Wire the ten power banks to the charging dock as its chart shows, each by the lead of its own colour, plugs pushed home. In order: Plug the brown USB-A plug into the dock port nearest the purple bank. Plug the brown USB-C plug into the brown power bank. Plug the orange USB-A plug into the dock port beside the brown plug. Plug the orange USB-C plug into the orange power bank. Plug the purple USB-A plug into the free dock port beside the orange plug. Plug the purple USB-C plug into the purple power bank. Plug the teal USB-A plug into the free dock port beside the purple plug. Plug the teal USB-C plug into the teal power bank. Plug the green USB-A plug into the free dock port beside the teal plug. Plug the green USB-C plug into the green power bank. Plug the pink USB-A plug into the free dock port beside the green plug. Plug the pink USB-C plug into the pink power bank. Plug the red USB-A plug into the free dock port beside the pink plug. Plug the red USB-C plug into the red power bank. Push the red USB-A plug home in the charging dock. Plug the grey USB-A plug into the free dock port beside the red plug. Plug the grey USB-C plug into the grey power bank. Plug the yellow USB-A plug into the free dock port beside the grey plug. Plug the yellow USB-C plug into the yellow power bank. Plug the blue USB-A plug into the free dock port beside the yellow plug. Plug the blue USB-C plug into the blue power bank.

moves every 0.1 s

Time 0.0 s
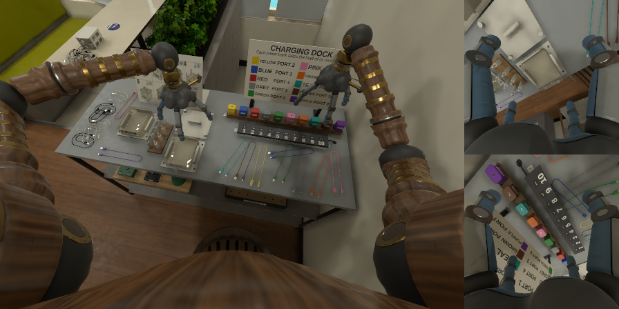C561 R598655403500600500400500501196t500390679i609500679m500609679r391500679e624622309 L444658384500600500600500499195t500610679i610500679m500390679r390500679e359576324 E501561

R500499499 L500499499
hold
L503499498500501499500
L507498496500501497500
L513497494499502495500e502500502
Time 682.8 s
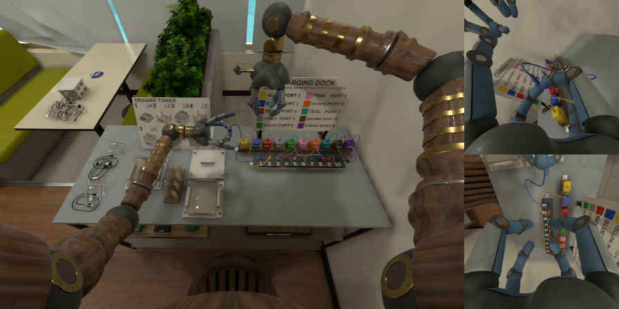C554 R529618391502600491578504563056t500462679i538501679m500538679r462500679e613555337 L497657393600500499499500400000t500508661i615500677m500493662r385500677e403658292 E500554

R449489495511480514500
R449505499510481517500e494526505
R455521502507485515500e494534504
R464532503505490512500e492536504
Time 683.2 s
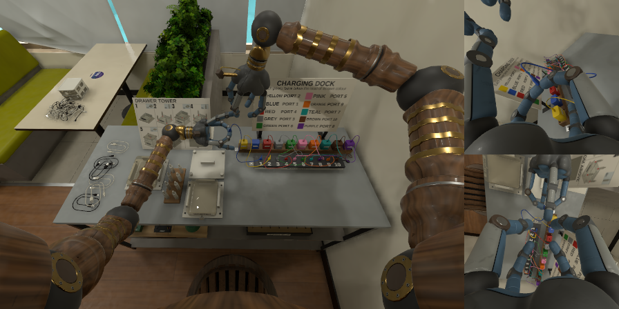C554 R505621391480598504555508583056t500462679i538501679m500538679r462500679e611564339 L497657394600500500500500400000t500508661i615500677m500493662r385500677e403658292 E500554

R475540503503495507500e492534503
R485539502e493527502
R491531500i499499500e494521501
R495522498500500501500e495514501
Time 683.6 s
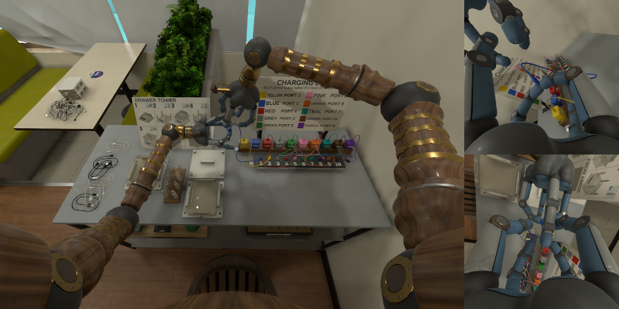C554 R499633392476597505552508585056t500462679i538501679m500538679r462500679e608574340 L497657393600500500500500400000t500508661i614501678m500493662r385500677e403658291 E500554

R498511499e498508500
R500503499
L501499499
hold
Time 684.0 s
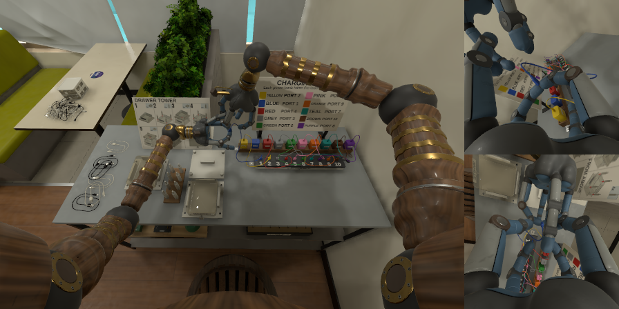C554 R498637392475597505552509585056t500462679i538500679m500538679r462500679e608576340 L497657394600500500500500400000t500508661i615500678m500493662r385500677e403658291 E500554

hold
hold
R499504499t500506500i495500500m500495500r505500500
R498509500
R497514500499500500500t500506500i495500500m500495500r506500500
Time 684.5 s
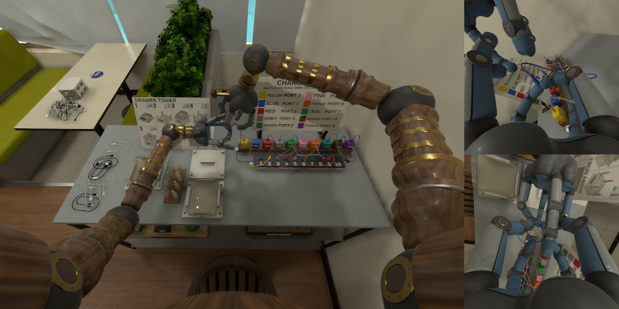C554 R498639393475597505552509585049t500467679i535500679m500535679r465500679e607577340 L497657394600500500500500400000t500508661i615500678m500493662r385500677e403658292 E500554

R496517500498500500500t500506500i495500500m500495500r506500500
R495519500498500500500t500506500i495500500m500495500r506500500
R495518500t500506500i495500500m500495500r506500500
R496515499499500500500t500506500i495500500m500495500r506500500e493507502
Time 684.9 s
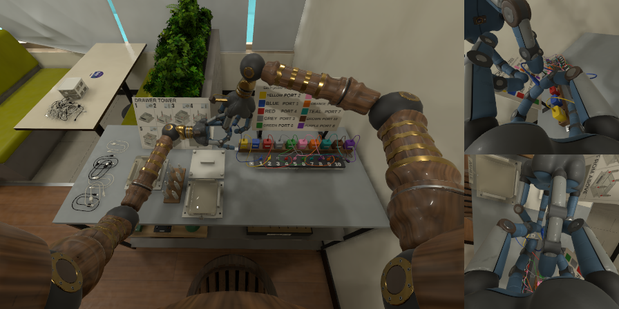C554 R496646393476597502552511584038t500473679i530500679m500530679r471500679e605582341 L497657394600500500500500400000t500508661i615500678m500493662r385500677e403658291 E500554

R497510499t500506500i495500500m500495500r506500500
R499505499t500506500i494500500m500495500r506500500
R500501499t500506500i494500500m500495500r506500500
Rt500506500i494500500m500495500r506500500
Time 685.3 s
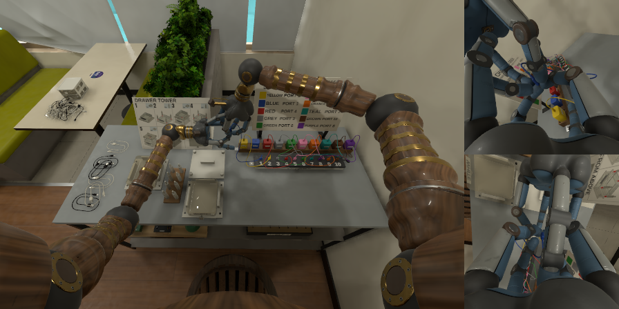C554 R495650393476597502552512584023t500481680i523500679m500524679r478500680e604583341 L497657394600500500500500400000t500508661i615500678m500493662r385500677e403658291 E500554

Rt500507499i494500499m500494499r506500499
Rt500507499i494500499m500494499r507500499
Rt500506500i494500500m500494500r506500500
Rt500505500i495500500r505500500
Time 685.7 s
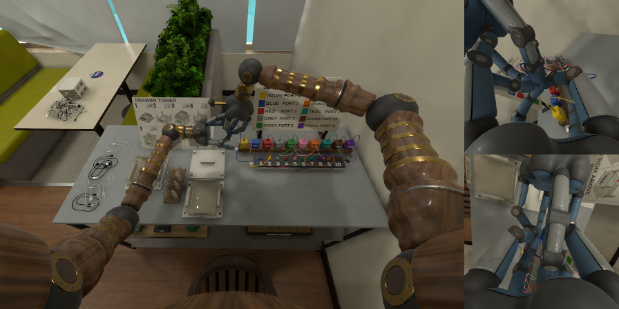C554 R495650393476597502552512584010t500488679i516500679m500518679r485500679e604583341 L497657394600500500500500400000t500508661i615500678m500493661r385500677e403658291 E500554

Rt500506499i495500500m500495500r500500499
Rt500502499i499500500m500494500r500500499
Rt500505497i495500497m500495497r507500497
Rt500505497i493499496m500494496r510499496
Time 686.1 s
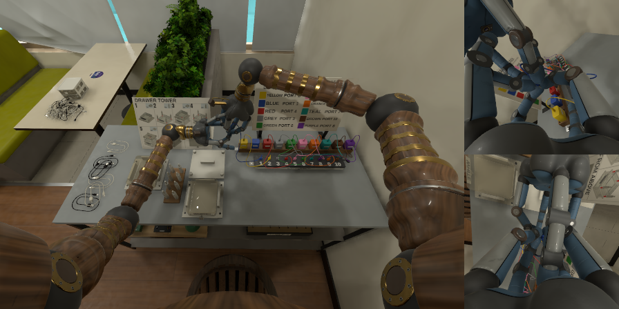C554 R495650393476597502552512584006t500490680i515500680m500515680r485500679e604583341 L497657394600500500500500400000t500508661i615500678m499493661r385500677e403658291 E500554

Rt500506497
Rt500504497i495500497m500495497r506500497
hold
Rt500505497i493500496m499493496r508500496 Lt500492494m501513490
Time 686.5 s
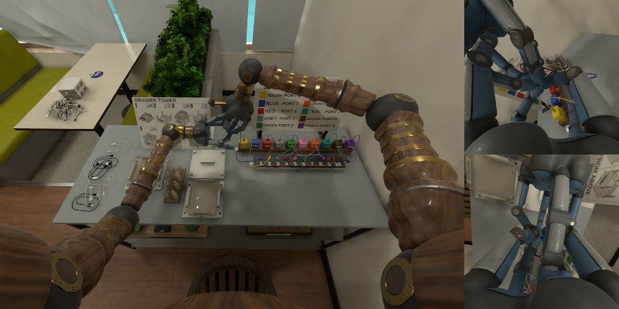C554 R495650393476597502552512584006t500490679i514500679m500515679r486500679e604583341 L497657394600500500500500400000t500508661i615500678m499493662r385500677e403658291 E500554

Rt500508496i490500494m499490494r512500494 Lt500497498m500505497
Ri489499494 Lt500501500m500499500
Rt500508496 Lt500502500
Rm500490494r513500493 Lt500502500m500499499
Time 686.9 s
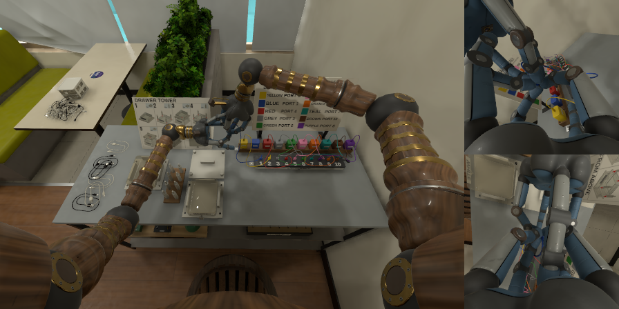C554 R495650393476597502552512584004t500491679i513500678m499514678r486500679e604583341 L497657394600500500500500400000t500509661i615500678m500490663r385500677e403658291 E500554

Ri490500495m501490495 Lt500503500m500499499
Lt500507501i507500496m500494499r493500497
Lt500515502i517500491m500487500r482500490
Rt500508495i489499494m501490494 Lt500520502i520500489m500480500r482500490
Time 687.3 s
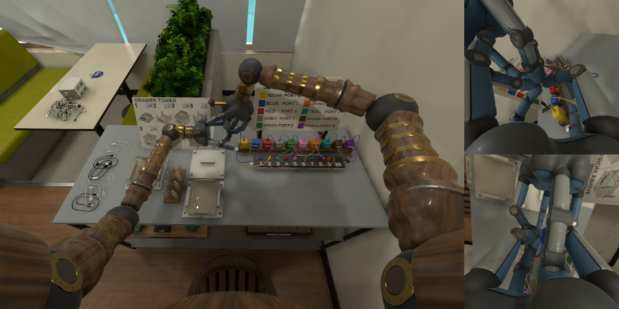C554 R495650393476597502552512584003t500491679i513501678m499514678r486500679e604583341 L497657394600500500500500400012t500516661i621500674m500485662r378500674e403658291 E500554

Rt500509495i488499493m501488493r515500492 Lt500523502i519500488m500485501r484500490
Rt500508495i489499494m501490494r513500492 Lt500508501i516500488r488500492
Rt500509495i488499493m501488493r515500492 Lt500499500i517500487r490500493
Rt500510494i486499492m501487492r516501491 L499498499i517500487r492500494
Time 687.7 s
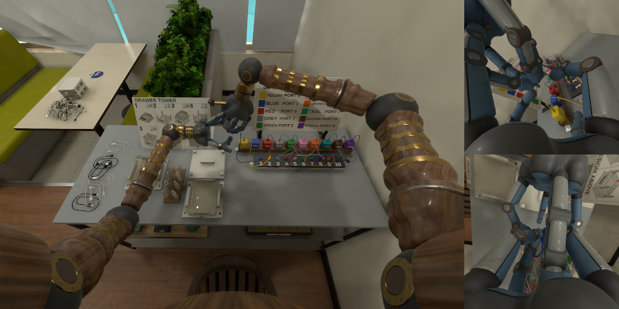C554 R495649393476597502552512584002t500492678i513501678m499514678r487499679e603583341 L497657394600500500500500400043t500533663i631500669m500470662r359500662e403658291 E500554

Rm501486492r517501490 Lt500497500i519500485r495500496
Li520500483
R501502498499500501500 Li521499481
L499498499i522499480
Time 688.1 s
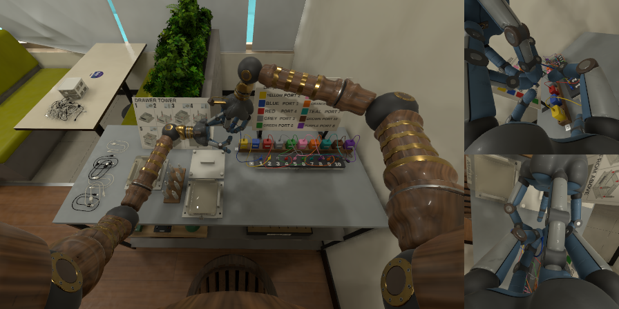C554 R495649393476597501552512584002t500492678i512501678m499514678r487500679e603583341 L497657394600501500500500400040t500530663i634500667m500470662r354500658e403658291 E500554

L496501499i523500479
L492505499i522500478
L487509499i522500478
R502503499 L482511498i518500480
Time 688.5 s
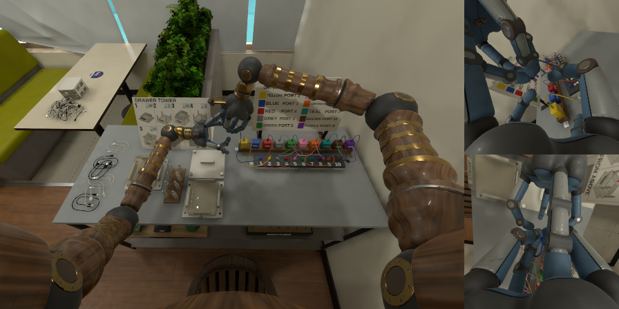C554 R495649393476597501552512584002t500492678i512501678m499514678r487500679e603583341 L494660394600501500500500400040t500530663i649500655m500470662r354500658e403658291 E500554

R504502499 L473509498i513500485
R507500499t500508496i488499494m501489494r515500492 L469507499i500500499
R515502499501499502500t500507496i491499495m501491495r512500493 L478508501i493500508
R525507501501498504500 L494510502i490500510
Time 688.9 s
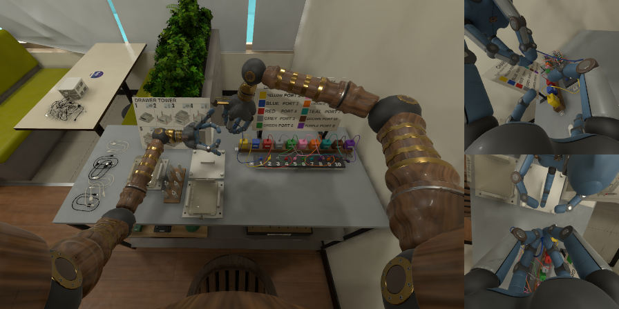C554 R498650393474597501552512585002t500492679i513501678m499514678r487499679e607585339 L483664394600500500500500400040t500530663i653500650m500470662r354500658e401658290 E500554

R539515506501496508500e532521477 L512512503
R549522511501493511500t500508495i489499494m501489494r514501492e536525471 L523511503i496500504
R552528516502490508500t500509495i487499493m501488493r516501491 L518506501
R547529522503488502500t500510494i486499492m501486492r517501490
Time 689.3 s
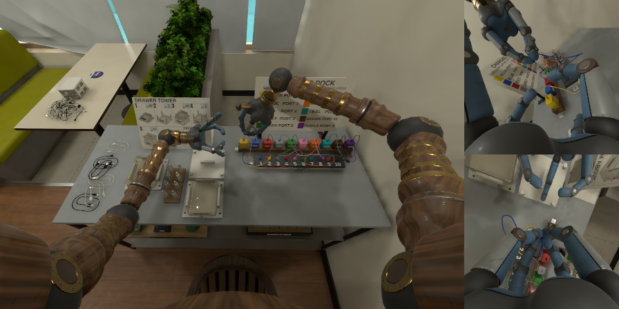C554 R517660398463593500541516590002t500492678i512501678m499514678r486499679e620594328 L488668396600500499499500400040t500530663i647500656m500470662r354500658e403657293 E500554

R535526528504485492500
R524522531505484484500 L497500499
R512517531505484479500e461474533
R505515527504486477500
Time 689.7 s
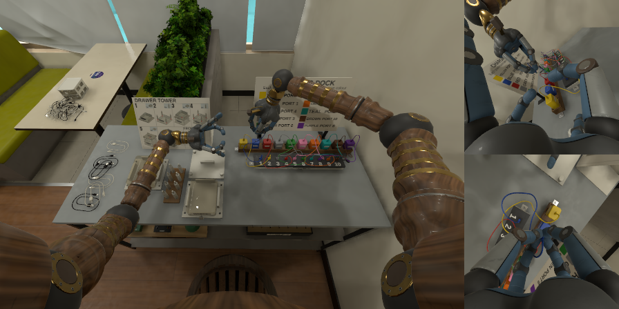C554 R530671411480598498520506598002t500492678i512502678m498514678r486499679e613590334 L488669396600500500500500400040t500530663i646500657m500470662r354500658e403657293 E500554

R501516520503490481500
R499521511502494487500
R500525504
R500526500e486512503
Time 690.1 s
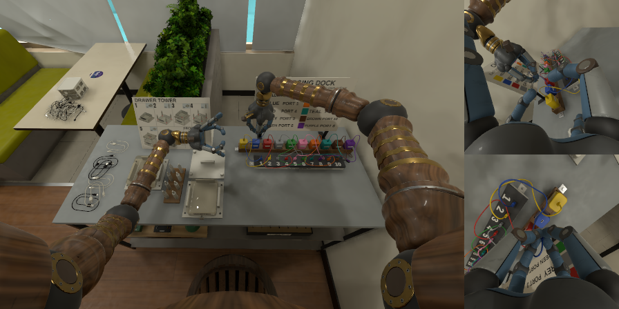C554 R531680417499600499511501599002t500492678i512502678m498514678r486499679e600589341 L488669395600500500500500400040t500530663i646500657m500470662r354500658e403657292 E500554

R500521499t500508496i489498494m502489494r515501492e491509501
R500513499t500507496i490498494m502490494r514501493
R500505499i491498495m501491495r513501493
hold
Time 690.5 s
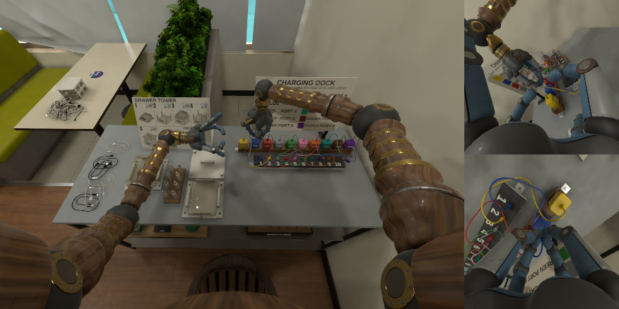C554 R531687418500600499511501599002t500492679i512501678m499514678r486499680e598592341 L488669396600500500500500400040t500530663i646500657m500470662r354500658e403657292 E500554

hold
R500499498
hold
hold
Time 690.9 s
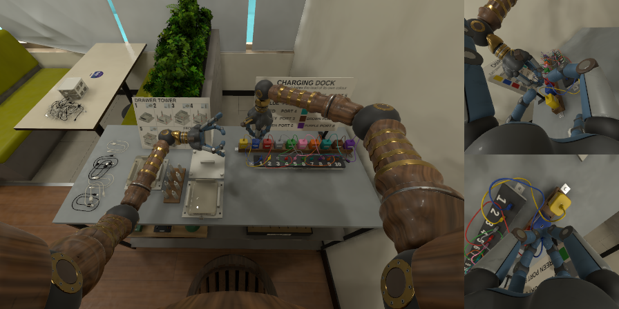C554 R531687418500600500511500599002t500492679i512501678m499514678r486499680e599592341 L488669396600500500500500400040t500530663i646500657m500470662r354500658e403657292 E500554

R500499499
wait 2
R500505497503504501500
R500512496505509502500
R501515495508507505500
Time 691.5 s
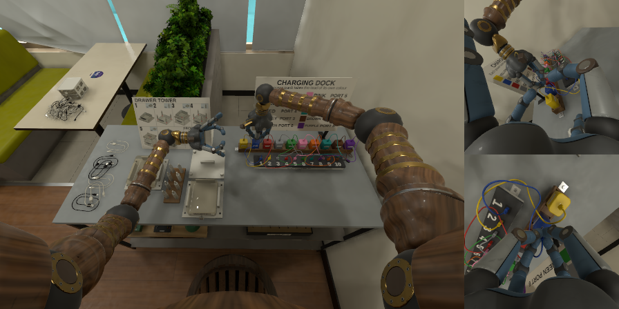C554 R531691417498600505519496598002t500492679i512501678m499514678r486499680e601594339 L488669396600500500500500400040t500530663i646500657m500470662r354500658e403657292 E500554

R502514495510503508500
R503509496507501506500t500508495i488499493m501488493r515501491
R501505497t500509494i487499492m501487492r517501490
R500502498t500507496i491498495m501491495r513501493
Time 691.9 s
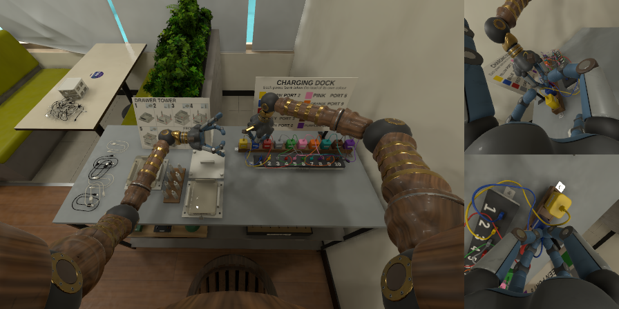C554 R531694417491599513521489597002t500492678i512502678m498514678r486499679e608599334 L488668396600500500500500400040t500530663i646500657m500470662r354500658e403657293 E500554

R501501498
R501501498499500499500t500508496i489498494m502489494r514501492
R501501498498500498500t500509495i488498493m502488493r516501491
R500501500495499496500t500510494i486498492m502486492r517501490
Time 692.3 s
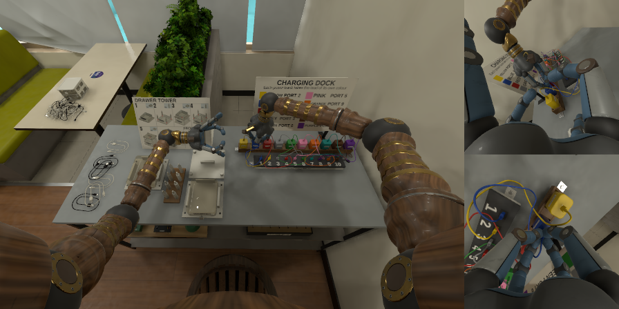C554 R532695416493599511520491598002t500493678i512502678m498514678r486499679e607599335 L488669396600500500500500400040t500530663i646500657m500470662r354500658e403657293 E500554

R499501502492499494500
R497502503491499493500e465491519
R496503503492500493500
R496504501495500494500
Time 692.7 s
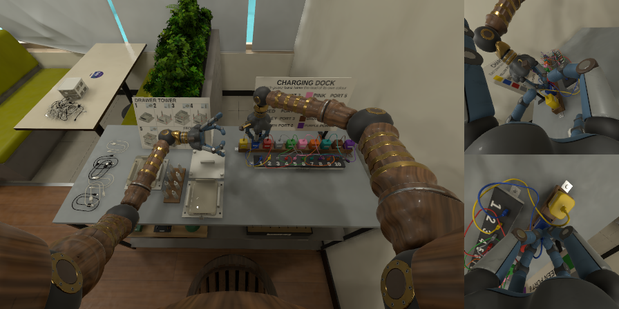C554 R531695418502600499519501598001t500493678i512502677m498514678r486499679e596595341 L488668396600500500500500400040t500530663i646500657m500470662r354500658e403657293 E500554

R497505500497500495500
R499506499
hold
hold
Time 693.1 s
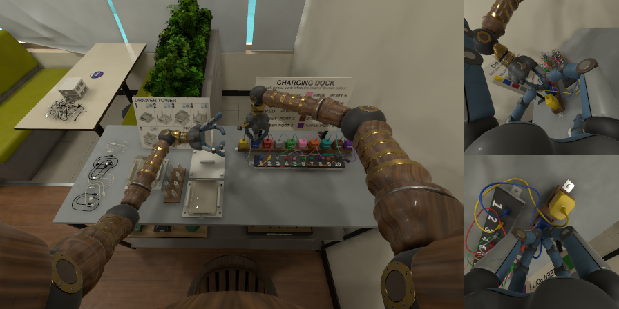C554 R530695418505600497519501598001t500493678i511502677m498514678r486499679e592595343 L488668396600500500500500400040t500530663i646500657m500470662r354500658e403657293 E500554

hold
R500503499
R500500499
R500495499
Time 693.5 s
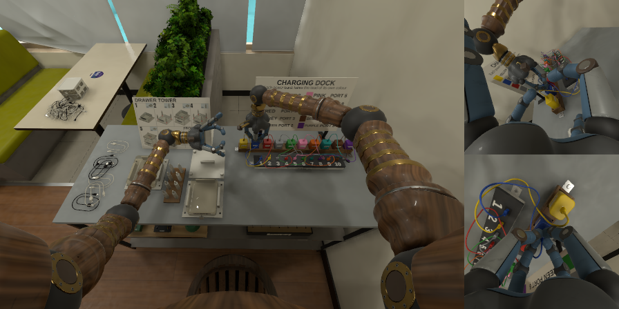C554 R530694418505600497519502598001t500493678i512502677m498514678r486499679e592594343 L488668396600500500500500400040t500530663i646500657m500470662r354500658e403657293 E500554

R500489498500500501500
R500485498t500508496i489498494m502489494r515501492
R501486498t500506496i491498495m502491495r513501493
R500492498
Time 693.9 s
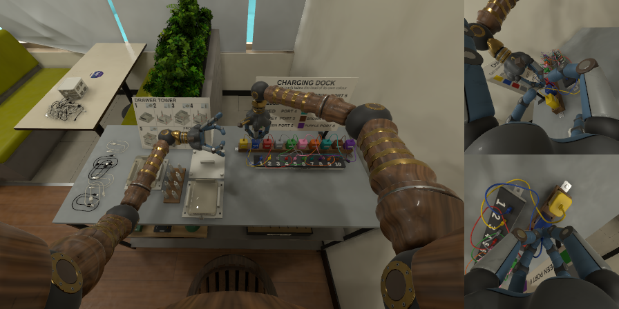C554 R530689417504600497519502598002t500492678i512502678m498514678r486499680e594593342 L488668396600500500500500400040t500530663i646500657m500470662r354500658e403657292 E500554

R500497499
hold
hold
hold
hold
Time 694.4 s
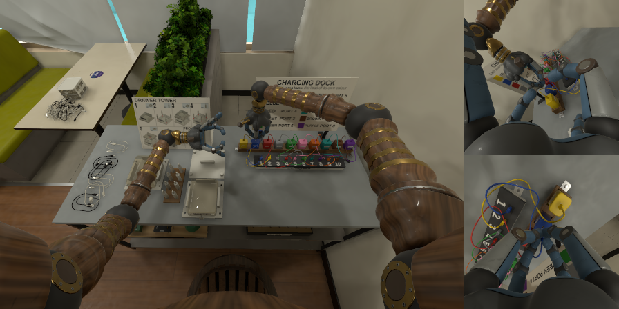C554 R530689417504600497519502598002t500492678i512502678m498514678r486499680e594592342 L488668396600500500500500400040t500530663i646500657m500470662r354500658e403657292 E500554

R501502497503496502500
R502505497507492504500
R503510496510494506500
R503512495511499507500t500508496i489498494m502489494r516501492e525512485
